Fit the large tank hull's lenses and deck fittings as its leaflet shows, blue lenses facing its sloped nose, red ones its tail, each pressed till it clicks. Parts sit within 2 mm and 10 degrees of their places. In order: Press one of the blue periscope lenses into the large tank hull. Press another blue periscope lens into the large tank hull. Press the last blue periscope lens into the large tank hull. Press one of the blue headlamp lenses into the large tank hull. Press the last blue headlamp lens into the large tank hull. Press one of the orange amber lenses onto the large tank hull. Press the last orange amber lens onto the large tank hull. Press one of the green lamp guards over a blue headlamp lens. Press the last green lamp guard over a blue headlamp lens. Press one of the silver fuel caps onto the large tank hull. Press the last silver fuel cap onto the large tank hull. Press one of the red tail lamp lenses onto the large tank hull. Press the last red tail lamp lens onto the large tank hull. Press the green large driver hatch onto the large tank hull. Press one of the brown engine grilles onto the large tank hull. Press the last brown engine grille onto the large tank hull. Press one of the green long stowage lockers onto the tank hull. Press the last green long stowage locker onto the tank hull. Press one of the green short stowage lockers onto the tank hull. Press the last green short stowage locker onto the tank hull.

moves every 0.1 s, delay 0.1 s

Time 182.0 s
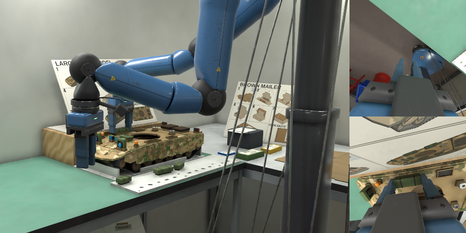C510 R451588668500600500567500575070e524509647 L451578510499600500530500595022e523536537

R500502500
R500499500
R500499500500500500500
hold
hold
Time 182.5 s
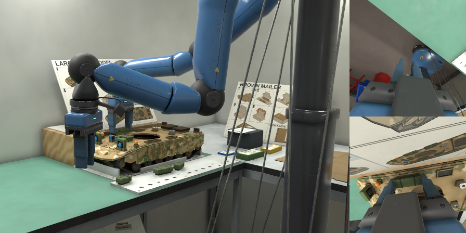C510 R451588668500600500567500575070e526510646 L450578510500600500530500595022e523537537

hold
hold
R500500500
R500502500500500500511
hold
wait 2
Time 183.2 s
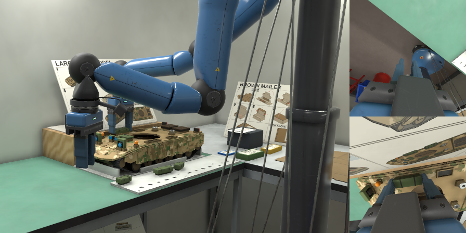C510 R451588668500600500567500575079e525510646 L450578510500600500530500595022e523536537

hold
hold
hold
R501487499
R503476497
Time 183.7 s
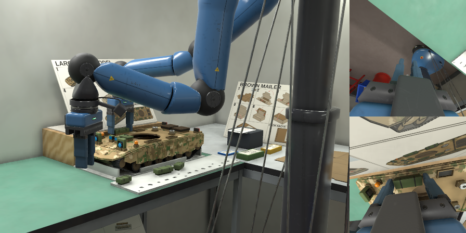C510 R451586668500600500567500575081e526510646 L450578510500600500530500595022e523536537

R513475485
R525481472500501500500
R533491462500502500500
R538499456500502499500
R540505454500503499500
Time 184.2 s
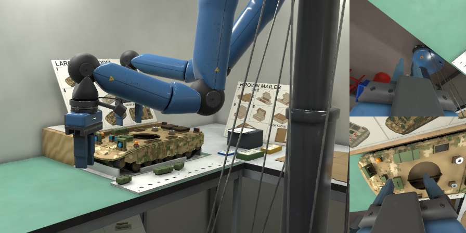C510 R463578655499600500568500573081e539522639 L450578510500600500530500595022e523536537

R539509454
R538513455499503499500
R538516456499503499500
R536522457500502500500
R533528461500502500500
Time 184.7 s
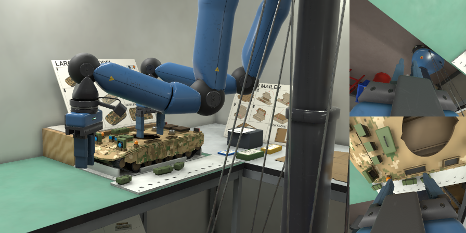C510 R486586627500600501572500569081e566534628 L450578510500600500530500595022e523536537

R526533470499502500500
R518535480499502500500
R509529489
R503520496
R501510499
